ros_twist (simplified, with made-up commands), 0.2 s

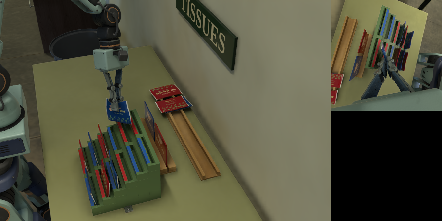R 383 -31 222, -5 -35 -94, -85 -48 22, 2. Base. Camera 218 -1031 971, 25 75 -61, 95 -32 -1

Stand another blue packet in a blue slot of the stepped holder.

twist: {linear: {x: -0.028, y: -0.019, z: -0.011}, angular: {x: 0.15, y: -0.21, z: -0.66}}
gripper: {position: 0.003}
cmd_vel: {linear: {x: 0.000, y: 0.000}, angular: {z: 0.00}}
